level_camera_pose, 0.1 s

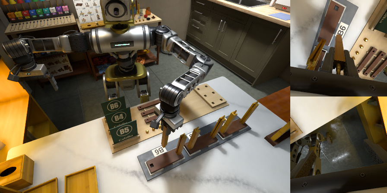R -495 479 533, 0 100 0, -99 0 -16, 110. L 81 550 347, 0 100 0, -58 0 81, 20. Base. Camera 1512, -1 71 71, 100 1 0
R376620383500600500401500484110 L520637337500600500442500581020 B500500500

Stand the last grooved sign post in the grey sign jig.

L512639326500600499452501588000
